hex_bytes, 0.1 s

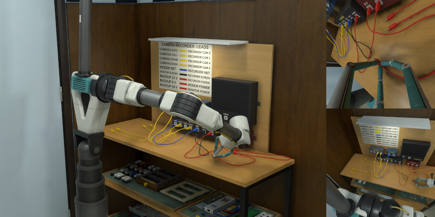R 255 690 1925, -25 70 66, 25 71 -66, 7, tips 0 -14 200, 7 3 199, -8 3 199. Base. Camera 717, 0 23 97, 100 1 0

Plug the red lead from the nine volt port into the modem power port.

7BE7207A1800864863FFF800800800800800800800800800800800800
